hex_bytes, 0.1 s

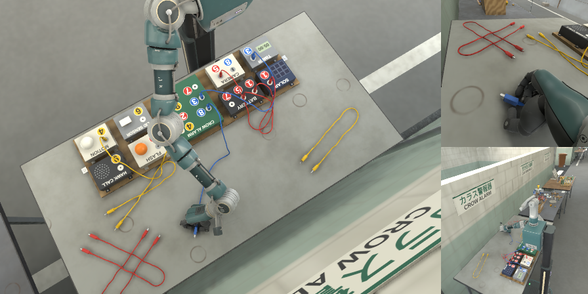R -94 1202 -32, -7 87 -50, -99 0 13, 16, tips 17 25 106, 17 68 108, 6 44 74, -10 40 66, -22 39 60. Base. Camera 1187, 0 97 24, 100 0 0

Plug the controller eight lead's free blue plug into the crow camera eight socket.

800800800800800800E99800800800800800800800800800800800800800800800800800800
